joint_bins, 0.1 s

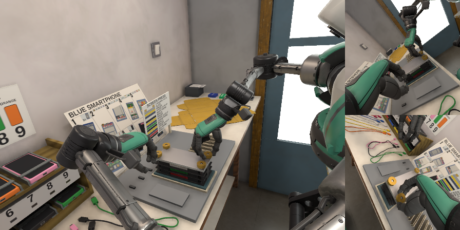R joints 95 39 -93 128 53 -69 64, 403 12 105, 0 -1 -100, 85 52 0, 20, tips 11 28 124, 24 62 125, 7 64 126, -10 43 56, -22 42 51. L joints 54 47 -28 84 111 -90 -64, 505 201 166, 0 -35 -94, 1 94 -35, 17, tips 15 -31 125, 23 -63 125, 6 -63 125, -10 -41 66, -21 -39 59. Torso joints 258. Base. Camera 198 558 494, 47 -79 -38, -87 -48 -9

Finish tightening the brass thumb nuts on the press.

128 128 128 128 128 128 128 13 128 128 128 128 128 128 128 128 128 128 128 128 128 128 128 128 128 128 128 128 128 128 45 128 128 128 128 128 128 128 128 128 128 128 128 128 128 128 128 128 128 128
